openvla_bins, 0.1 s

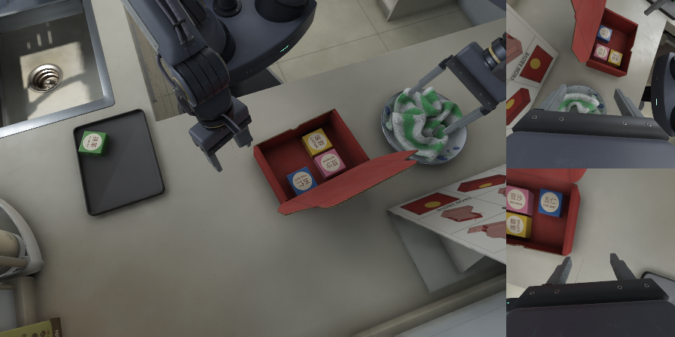R -46 -33 703, 16 49 85, -72 65 -24, 73. L 356 -118 651, -48 48 74, -62 -78 10, 92. Base. Camera 748, 0 -35 -94

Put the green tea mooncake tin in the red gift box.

106 125 131 128 124 117 170 128 128 128 128 128 128 213 128 128 128
